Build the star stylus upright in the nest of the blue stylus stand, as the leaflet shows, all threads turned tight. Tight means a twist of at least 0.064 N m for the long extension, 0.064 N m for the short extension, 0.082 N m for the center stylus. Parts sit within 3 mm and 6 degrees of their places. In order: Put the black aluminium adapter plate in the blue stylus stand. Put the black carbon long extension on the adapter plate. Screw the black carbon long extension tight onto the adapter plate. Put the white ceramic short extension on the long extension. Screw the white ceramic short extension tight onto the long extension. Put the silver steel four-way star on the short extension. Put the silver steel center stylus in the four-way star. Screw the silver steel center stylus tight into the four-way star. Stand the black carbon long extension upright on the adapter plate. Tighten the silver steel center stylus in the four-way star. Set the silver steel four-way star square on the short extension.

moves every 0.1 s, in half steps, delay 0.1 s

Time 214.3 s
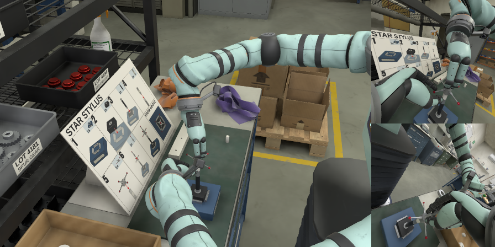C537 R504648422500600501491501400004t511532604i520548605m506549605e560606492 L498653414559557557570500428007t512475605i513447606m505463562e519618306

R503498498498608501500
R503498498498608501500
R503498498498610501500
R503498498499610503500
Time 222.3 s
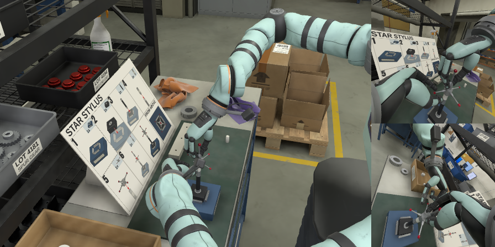C537 R504648422501600500402501479002t511532603i521549605m505543604e559592493 L498653414559557557570500428007t512475605i513447606m505463562e519618306

R501498497501598502500t502504499i499496499
R501498497502576503500t500499500i500499500
Ri500501500m500501500
R504498500503486501500t500498500i500502500m500502500
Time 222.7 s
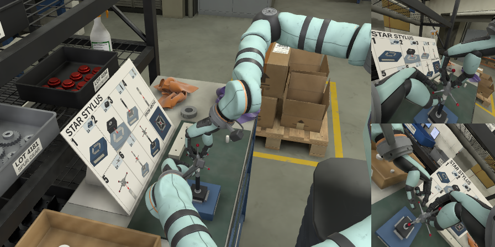C537 R504648421500600499405500532003t510531604i521549605m505543604e552588483 L498653414559557557570500428007t512475605i513447606m505463562e519618306

R504498502502442499500t500498500i500503500m500503500
R505498504499412498500t500497500i500503500m500504500
R505498504500396500500t500497500i500504499m500505500
R502496503500390500500
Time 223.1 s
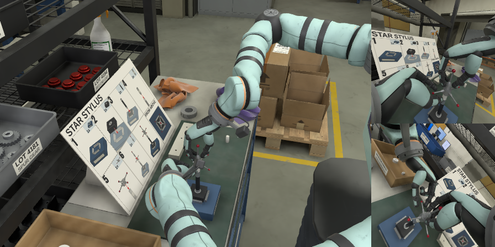C537 R504649421501600501404501473010t510528604i521553605m505547603e560593493 L498653414559557557570500428007t512475605i513447606m505463562e519618306

R501496502500392500500i500501500
R498494501498394501500
R498496501497394499500i500498500m500501500
R500496500497392499500m500501501
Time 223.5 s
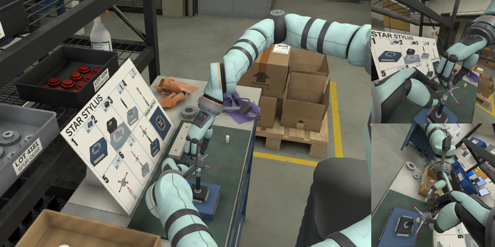C537 R504649422500600502445502417013t510527604i521555605m505549603e562597496 L498653414559557557570500428007t512475605i513447606m505463562e519618306

R502496499497390499500i500499500
R502496499497390499500
R501496497499390498500
R501494497499390498500
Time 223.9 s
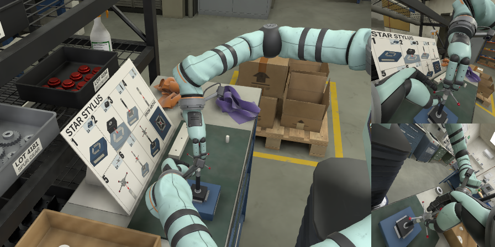C537 R504648422500600500534500406013t510527604i521554605m505550604e553603483 L498653414559557557570500428007t512475605i513447606m505463562e519618306

R502494496500400500500t502503501i499496500m500497501
R503496498503422501500
R503496501503450501500t502503501i499495501m500496501e481502442
R503496501503476501500t501505500i500495500m500495500
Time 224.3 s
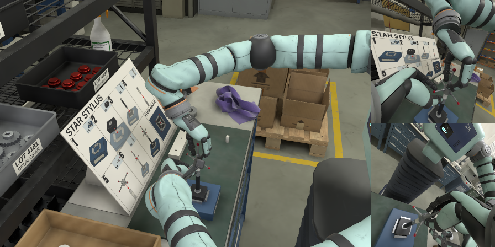C537 R503648421500600499579500439008t512529605i520550605m505548605e547602467 L498653414559557558570500428007t512475605i513447606m505463562e519618306

R504498502503504501500t501504500i500495500m500494500
R504498502502532499500t501503499i499498499m500499499
R504498502502560499500t501507498i499496499m500498498
R504500502500588500500t502511496i498495498m500497497
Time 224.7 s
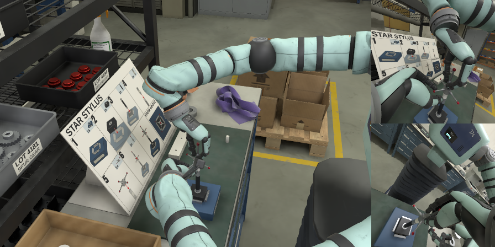C537 R503648421500600500572500430005t512529605i520548606m505546606e548604472 L498653414559557558570500428007t512475605i513447606m505463562e519618306

R506498503498604501500t502512496i499494498m500495497
R506498503498610501500
R505498501498610501500e548492576
R504498500498610501500
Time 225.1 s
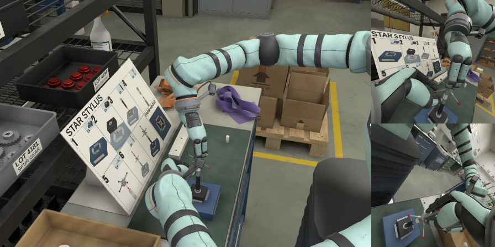C537 R504648422500600501502501400003t512531604i521548606m506546605e559605491 L498653414559557557570500428007t512475605i513447606m505463562e519618306

R504498500498612501500
R503498498498610501500e517464525
R505500497498610501500
R505500497498610501500
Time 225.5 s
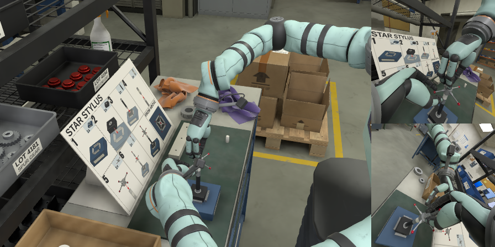C537 R504648422501600501420501439003t511531604i521548606m506545605e563597497 L498653414559557557570500428007t512475605i513447606m505463562e519618306

R502498496498610501500
R501500497499610503500
R500498496502600503500t502506498i499496498m500498499
R501498497503578501500t500501500i500499500m500499500
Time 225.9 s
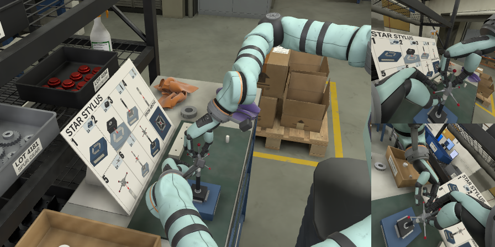C537 R504648421500600499401500515003t511531604i521548606m506545605e555593487 L498653414559557557570500428007t512475605i513447606m505463562e519618306

R502498499503552501500t500499500i500501500m500501500
R503498498501526502500t500498500i500502500m500502500
Rt500498500i500503500m500503500
R504498502t501497500i500503500m500503500
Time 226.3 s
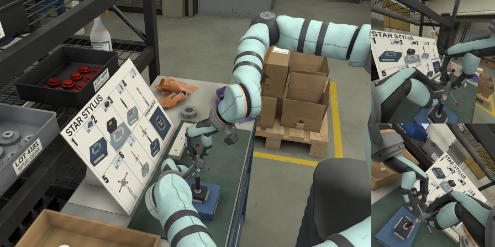C537 R504648421500600500408500538007t511529604i521550606m506547605e552590481 L498653414559557557570500428007t512475605i513447606m505463562e519618306

Rt501495500i499505500m500507500
Rt501496500
Ri499502500
R502498499500490500500t501499500
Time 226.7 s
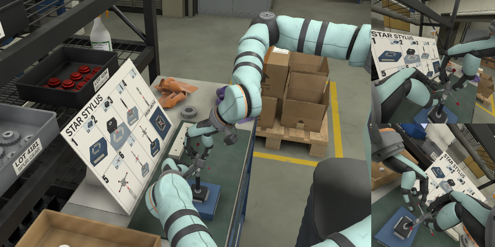C537 R504648421500600500408500538017t512525604i520555606m506553605e552590481 L498653414559557557570500428007t512475605i513447606m505463562e519618306

R503498501500470500500
R504498502500444500500
R504496502500416500500
R504496502500398500500
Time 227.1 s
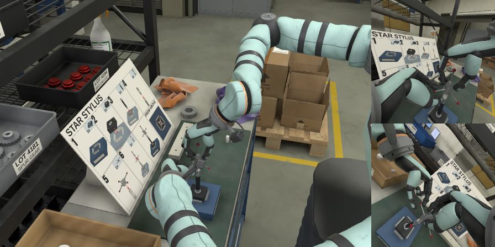C537 R504649421501600501400501498017t513525604i520554606m506554605e557595490 L498653414559557558570500428007t512475605i513447606m505463562e519618306

R502496503500390500500
R502496503497390499500
R501496502497390499500
R498496501497390499500
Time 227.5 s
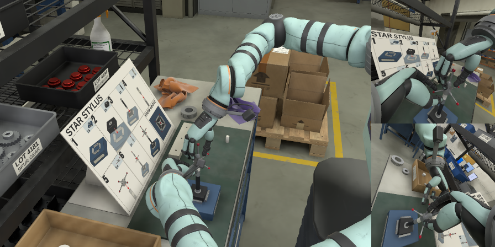C537 R504649422501600502427502432017t513525604i520554606m506554605e563598497 L498653414559557557570500428007t512475605i513447606m505463562e519618306

R497496499497390499500
R499496498497390499500
R502496499497390499500
R503496498497388499500
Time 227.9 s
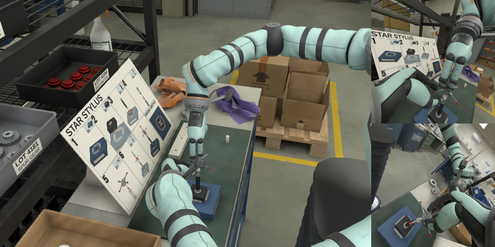C537 R504649422500600501502501400017t513525604i520554606m506554605e556604488 L498653414559557557570500428007t512475605i513447606m505463562e519618306

R502494496499390498500
R502494496502398499500t500505500i500494500m500496501
R502496496502420499500
R502496499502446499500t500505500i500493499m500495500
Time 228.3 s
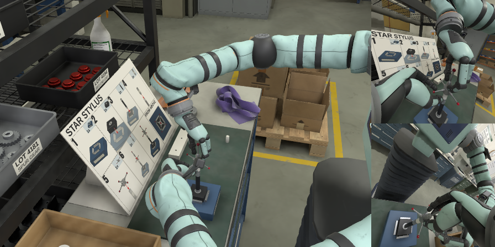C537 R503648422500600499572500430014t513526604i520552606m506553605e547602469 L498653414559557557570500428007t512475605i513447606m505463562e519618306

R503496501503474501500t500505500i500493499m500494499
R504496502501500502500t500499500i500498500m500494500
R505496501500528500500t500499500
R504498502500556500500t500504499i499497499m499500500
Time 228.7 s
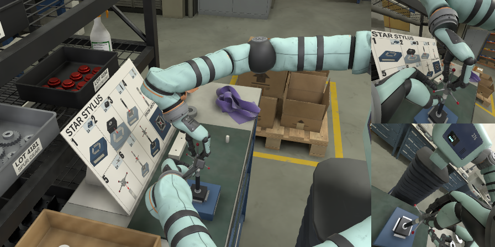C537 R503648421500600500580500440007t513528605i521548606m506547606e547602469 L498653414559557558570500428007t512475605i513447606m505463562e519618306

R504500502500584500500t501510497i499496498m499499498
R505498501500604500500t502514496i499494498m499498498
R505498501500610500500i498494498m500496498e551504588
R505498501498610501500m500496498
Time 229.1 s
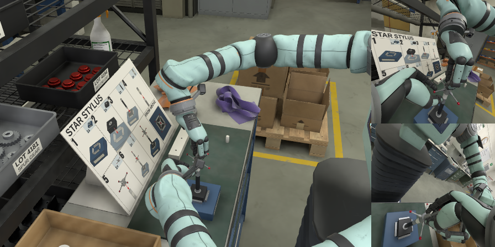C537 R504648421500600501515501401004t511531604i521547606m505547605e556604486 L498653414559557557570500428007t512475605i513447606m505463562e519618306

R504498500498610501500i498493497
R504498500498610501500i498492497
R503498498498610501500
R505498497498610501500
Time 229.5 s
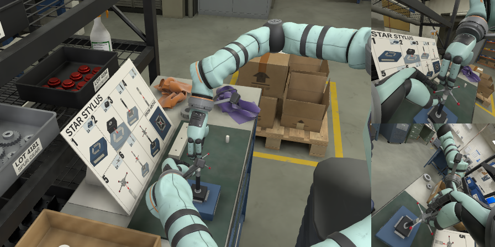C537 R504649422501600501445502417003t511531604i520547606m505546605e563597497 L498653414559557557570500428007t512475605i513447606m505463562e519618306

R505498497499610503500
R502498496499610503500
R500498496501610502500
R501498497501602502500t503506498i499496498m500498499
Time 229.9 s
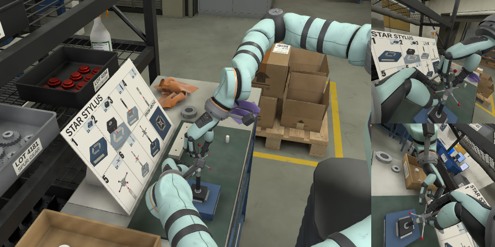C537 R504649421501600499401501485003t511531604i520547606m505546604e557592490 L498653414559557557570500428007t512475605i513447606m505463562e519618306

R501498497502580503500t500501500i500499500m500499500
R502498499504546502500t500499500i500501500m500501500
R503498501503498501500t500498500i500502500m500502500
R504498502500452500500t500498500i500502500m500502500
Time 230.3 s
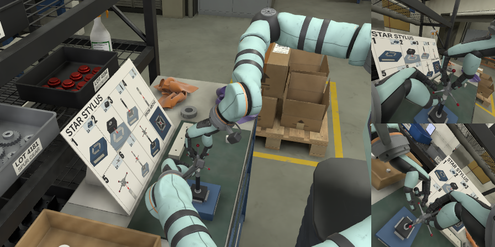C537 R504648421500600500405500531006t510530604i521548606m505547605e553589483 L498653414559557558570500428007t512475605i513447606m505463562e519618306

R505498504500416500500t500497500i500503500m500503500
R505498504500396500500t501496500i500506500m500506500
R502498503500390500500i499504500
R501496502499390498500t502498500
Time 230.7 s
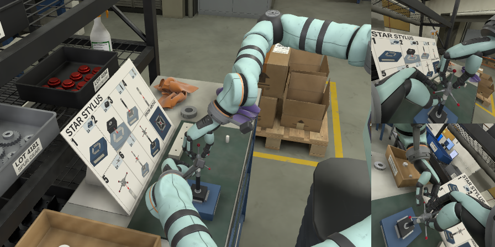C537 R504649421501600501406501467014t511526604i521553606m505552605e561594495 L498653414559557557570500428007t512475605i513447606m505463562e519618306

R500494500498390501500
R498496501498390501500
R498494501497390499500
R500494500497390499500
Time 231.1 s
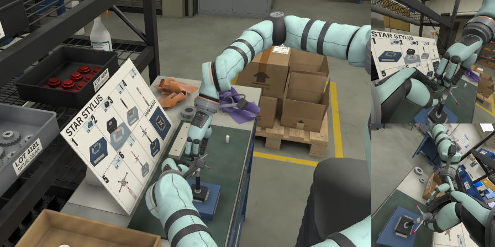C537 R504649422500600502461502408017t512525604i520554606m505554605e561599494 L498653414559557557570500428007t512475605i513447606m505463562e519618306

R502496499497390499500
R501496497499388498500
R501496497499388498500
R502496496499398498500t500505500i500494499m500497500
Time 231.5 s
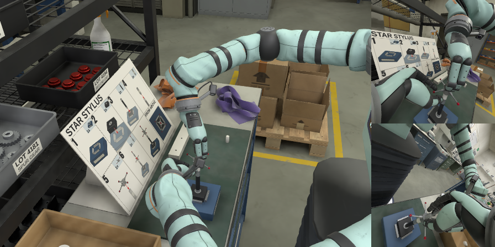C537 R503648422500600500552500414017t513525604i520554606m505554605e551603478 L498653414559557557570500428007t512475605i513447606m505463562e519618306

R502496496500420500500m500496500
R502494499501446502500t500505500i500494500
R503494501503474501500t500505500i500496500m500496500
R505496501503500501500t500499500i500501500m500496501
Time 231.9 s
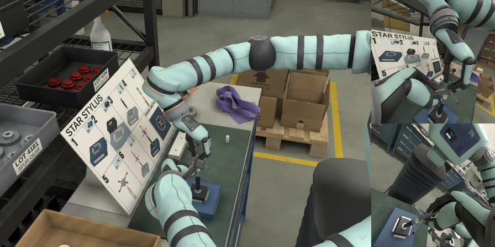C537 R503648421500600499582500443009t513529605i520550606m505551605e546601466 L498653414559557558570500428007t512475605i513447606m505463562e519618306

R504498502500528500500t500499500m500496501e509518520
R504498502500556500500m500495500
R505498501500584500500m500494500
R506498503500602500500t500505499i500498500m500498499
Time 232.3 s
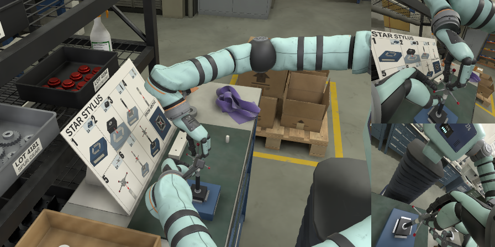C537 R503648421500600501562500421008t512528605i520550605m505546606e550605476 L498653414559557558570500428007t512475605i513447606m505463562e519618306

R505498504500610500500t501509497i500496499m500498498
R504498502498610501500t501513496i499493498m500497497
R504498500498610501500
R504498500498610501500
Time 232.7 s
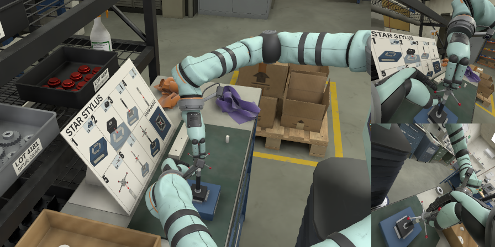C537 R504649422501600501483502401002t511532604i520550605m505543604e561604493 L498653414559557557570500428007t512475605i513447606m505463562e519618306

R503498498499610503500t504508497i498493497e520468530
R505498497499608503500
R504498495498608501500
R502498496498610501500
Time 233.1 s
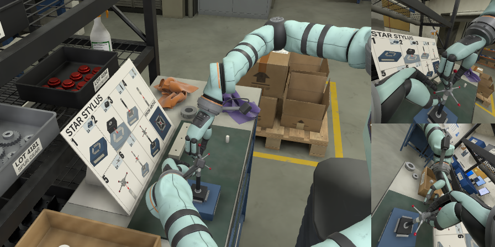C537 R504649422501600501416501446002t511532604i520550605m505542603e562598496 L498653414559557557570500428007t512475605i513447606m505463562e519618306

R501498497501612502500
R501496497502602503500t502505499i499495499m500499500
R501496497504580502500t500501500i500499500m500499500
R502496499503554501500t500499500i500501500m500501500
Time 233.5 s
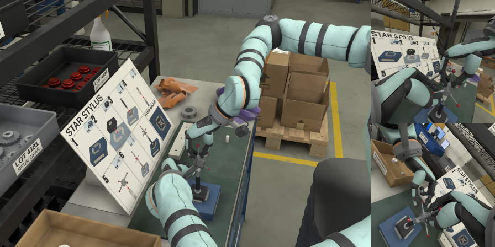C537 R504649421500600499404500527002t511531604i520550605m505542604e553594485 L498653414559557557570500428007t512475605i513447606m505463562e519618306

R503498501503526501500t500499500i500502500m500502500
R503498501t500498500i500502500m500503500
Rt500497500i500503500m500504500
Rt501496500i500503500m500504500
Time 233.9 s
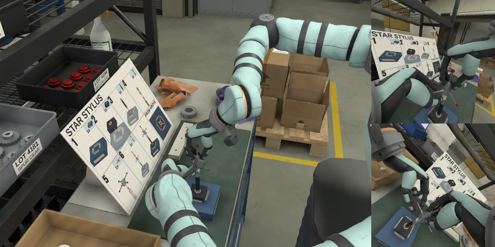C537 R504649421500600500407500537006t511530604i520552605m505544604e552592481 L498653414559557557570500428007t512475605i513447606m505463562e519618306

Rt501498500i500501500
Ri500499500
hold
R503498501500484500500
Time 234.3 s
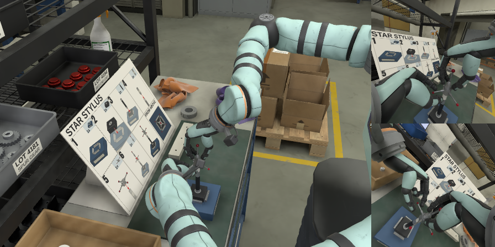C537 R504649421500600501407500537011t511527604i520553605m505547604e552592481 L498653414559557557570500428007t512475605i513447606m505463562e519618306

R503498501500460500500
R504496502497432499500
R504496502497408499500
R505498504500394500500
